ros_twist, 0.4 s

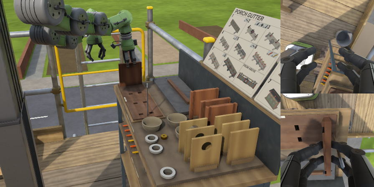R 486 301 156, 11 1 -99, 5 100 1, 8, tips 18 -12 145, 18 12 146, -18 12 145, -18 -12 145. L 330 560 134, 0 0 -100, 97 26 0, 46, tips 18 31 146, 18 -31 147, -18 -31 147, -18 31 147. Base. Camera 123 -1152 685, 25 87 -43, 96 -29 -2

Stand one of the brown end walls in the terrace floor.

right_twist: {linear: {x: -0.001, y: 0.001, z: 0.007}, angular: {x: 0.00, y: 0.00, z: 0.00}}
right_gripper: {position: 0.007}
right_thumb: {thumb_x: 0.000, thumb_y: -0.072, thumb_z: 0.041}
right_index: {index_x: 0.000, index_y: 0.105, index_z: 0.075}
right_middle: {middle_x: 0.000, middle_y: 0.098, middle_z: 0.068}
right_ring: {ring_x: 0.000, ring_y: -0.099, ring_z: 0.069}
left_twist: {linear: {x: 0.000, y: 0.000, z: 0.000}, angular: {x: 0.00, y: 0.00, z: 0.00}}
left_gripper: {position: 0.046}
left_thumb: {thumb_x: 0.000, thumb_y: 0.000, thumb_z: 0.000}
left_index: {index_x: 0.000, index_y: 0.000, index_z: 0.000}
left_middle: {middle_x: 0.000, middle_y: 0.000, middle_z: 0.000}
left_ring: {ring_x: 0.000, ring_y: 0.000, ring_z: 0.000}
cmd_vel: {linear: {x: 0.000, y: 0.000}, angular: {z: 0.000}}
